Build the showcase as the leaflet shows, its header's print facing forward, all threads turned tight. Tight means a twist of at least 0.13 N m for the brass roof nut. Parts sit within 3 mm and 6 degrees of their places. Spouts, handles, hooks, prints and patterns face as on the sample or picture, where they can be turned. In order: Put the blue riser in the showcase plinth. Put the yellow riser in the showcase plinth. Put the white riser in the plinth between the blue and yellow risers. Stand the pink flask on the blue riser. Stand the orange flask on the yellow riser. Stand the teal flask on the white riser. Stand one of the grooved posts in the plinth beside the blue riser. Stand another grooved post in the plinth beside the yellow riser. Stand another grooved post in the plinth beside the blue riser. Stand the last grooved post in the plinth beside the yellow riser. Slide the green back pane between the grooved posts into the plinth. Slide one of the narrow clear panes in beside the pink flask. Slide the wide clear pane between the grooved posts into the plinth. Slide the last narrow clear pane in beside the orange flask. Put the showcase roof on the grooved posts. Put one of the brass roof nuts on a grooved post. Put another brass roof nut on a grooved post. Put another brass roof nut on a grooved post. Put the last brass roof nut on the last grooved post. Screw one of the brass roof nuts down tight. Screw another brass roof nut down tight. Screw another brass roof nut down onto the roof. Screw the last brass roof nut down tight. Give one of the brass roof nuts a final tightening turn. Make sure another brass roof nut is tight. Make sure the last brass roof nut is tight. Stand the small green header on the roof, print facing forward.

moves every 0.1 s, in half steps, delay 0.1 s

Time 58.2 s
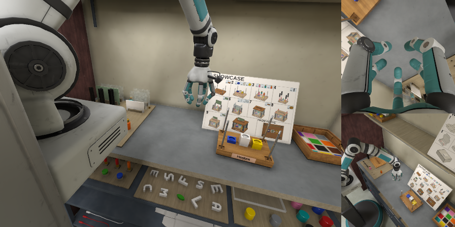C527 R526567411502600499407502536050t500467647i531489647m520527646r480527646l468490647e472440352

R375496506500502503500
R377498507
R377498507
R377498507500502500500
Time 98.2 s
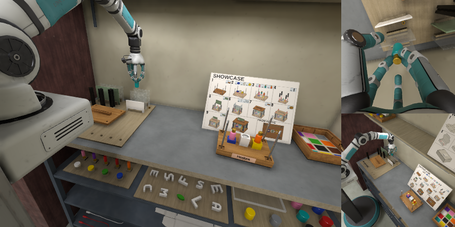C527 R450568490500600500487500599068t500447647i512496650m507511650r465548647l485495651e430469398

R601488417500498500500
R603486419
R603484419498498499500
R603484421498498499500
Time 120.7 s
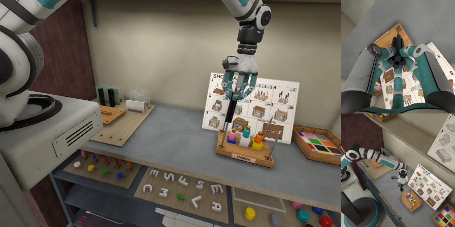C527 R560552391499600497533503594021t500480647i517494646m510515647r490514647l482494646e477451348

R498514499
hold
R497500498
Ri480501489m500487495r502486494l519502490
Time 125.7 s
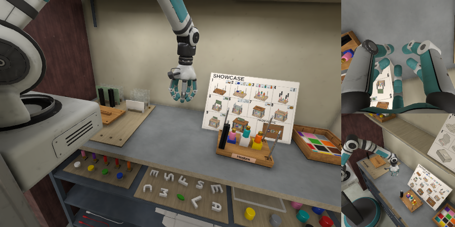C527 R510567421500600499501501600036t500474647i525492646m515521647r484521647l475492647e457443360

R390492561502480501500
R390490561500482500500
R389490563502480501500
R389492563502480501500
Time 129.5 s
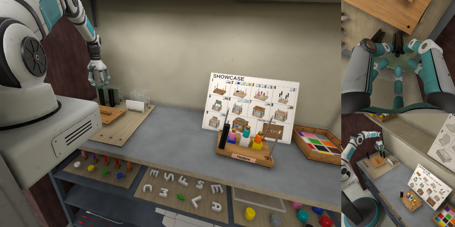C527 R389583493500600500432500574042t500471647i528491646m517523647r483524647l472491647e407481401

R502532497
R502514497
hold
hold
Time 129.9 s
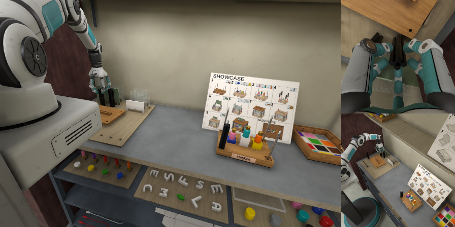C527 R389592493500600500432500574042t500471647i528491646m517523647r483524647l472491647e407486402

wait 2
Rt500504500i497501500m498497500r502496500l503501500
Rt500505500i496501500m497496500r503495500l505501500
Rt500505500i496501500m497496500r503495500
Rt500505500i496501500m497495500r504495499l505501500
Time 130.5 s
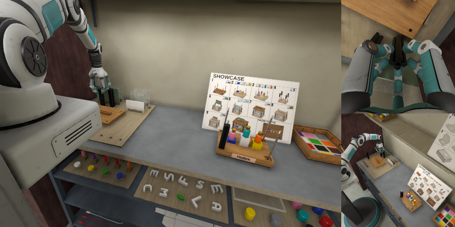C527 R389592493500600500432500574037t500474647i526492646m516522647r485521647l474492647e407485402

Rt500505500i496501500m497495500r504495499l505502500
Rt500505500i496501500m497495500r503495500l505502500
Rt500506500i496502500m496495500r503496500l505502500
Rt500500499i496502500m499499499r499500500l505502500
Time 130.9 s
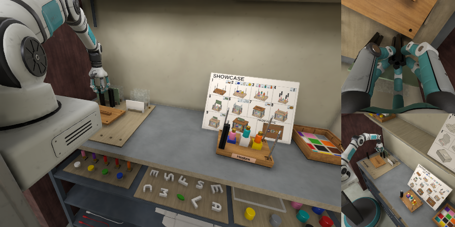C527 R389592493500600500432500574025t500479647i521493647m513517648r488517647l480494647e407485402

Ri495502500r499500499l501500500
Rt500504498i499500499m498496498r502497498l502500499
Rt500510497i493502496m494491496r506491496l509502495
Rt500514494i487504492m490485492r510486492l516505491
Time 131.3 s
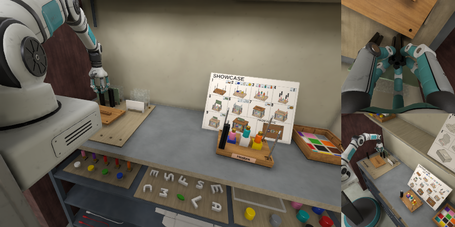C527 R389592493500600500432500574025t500479647i519494647m512517647r488517647l481494648e407485402

Rt500516492i482505489m488482488r511483489l520506488
Ri483505490m490483489l519505489
Rm491484490r507484490
Rm492485491r506484492
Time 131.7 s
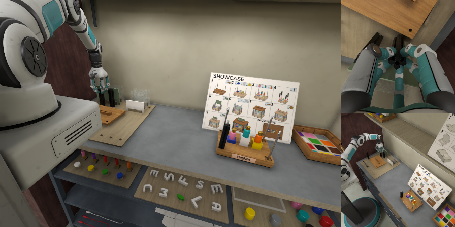C527 R389592493500600500432500574019t500480647i518495646m508514646r493515646l483495646e407486402

hold
Ri484502491m494485491r504484492
hold
R501490496
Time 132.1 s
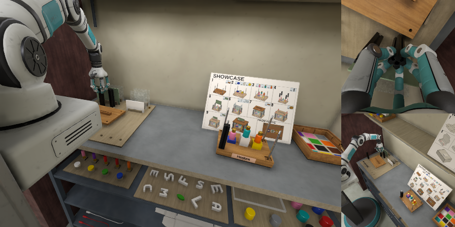C527 R389592493500600500432500574019t500480647i518496645m508514646r493514646l483496646e407485402

R501476496m495485492l518502490
R512460487
R531448468500496500500i483502491m496485493r503484492l518501490
R550442447500492500500
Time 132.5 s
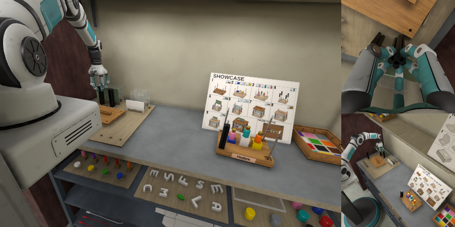C527 R391586492500600500432500573018t500479648i518495645m507514646r493514646l483496646e407482401

R567446427500490500500
R578454418500490500500t500517491m498486493r502485493
R585458419500490500500
R591462425497490500500t500518491m499486493r501485493l519502489
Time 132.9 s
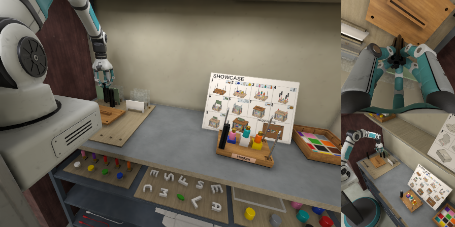C527 R404577479500600501428499569018t500479648i518495646m507513646r493514646l483496646e414462391

R595464433497490500500
R599466438498488499500
R602466440498488499500t500518490m500486494r500485493l519501489
R604466444500490500500
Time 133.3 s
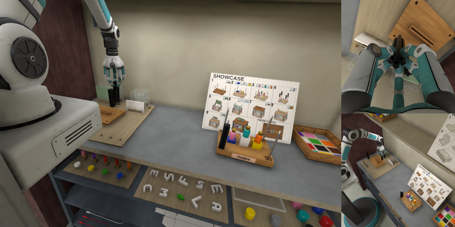C527 R427568463500600500421500562018t500479648i518494646m508513646r493513646l484496646e423449379

R606466448500490500500i482503490r499485494
R608468449498490499500
R608470452498488499500
R608470452498488499500t500519490m501487495r499486494l519501489
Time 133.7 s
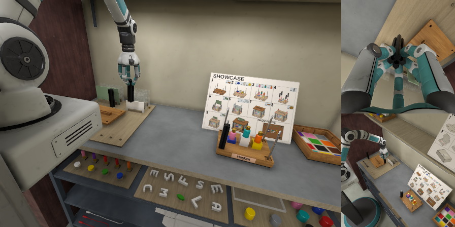C527 R447562453499600500417499556018t500479648i518494646m508513646r492513646l484495646e432442370

R610468453498490499500
R610468453501490498500
R609468455501490498500
R603470456498490499500
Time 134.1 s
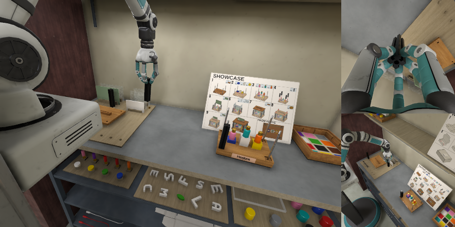C527 R474555442500600501412499548019t500479648i518494646m509513646r492513646l484495646e439439363

R592472460498490499500m501487495r498486495l520500489
R572478468500492500500
R548486478
R525492489
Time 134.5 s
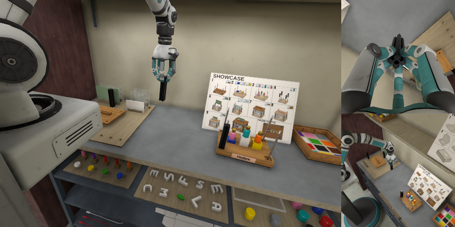C527 R492550435499600500410499543019t500479648i518494646m509513647r491513646l483495646e446438359

R509496494i481502490m501488495r499487494l520499489
hold
hold
hold
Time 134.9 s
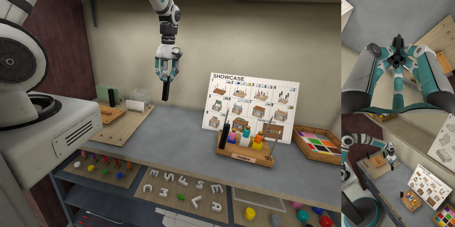C527 R494550434500600500409500543019t500479648i518494646m509513647r491513646l483495646e447438358

hold
R498498499500498500500
hold
R498498499t500520489i481501489r499488495
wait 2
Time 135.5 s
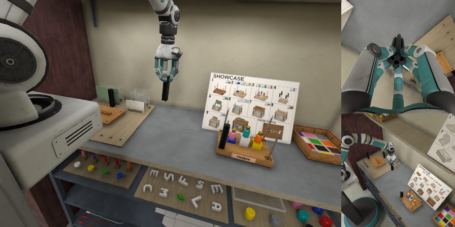C527 R494550434500600500409500542019t500479648i518494646m509513647r491513646l483495646e447438358

hold
B500497500
B500486500
B500471500
B501457500
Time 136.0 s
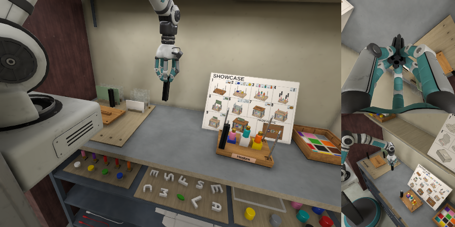C527 R494550434500600500409500542020t500479648i518494646m510513647r491513646l483495646e449438358

B501448499
B501442499
B501441499
Ri481500489m499489495r500488495 B501444500
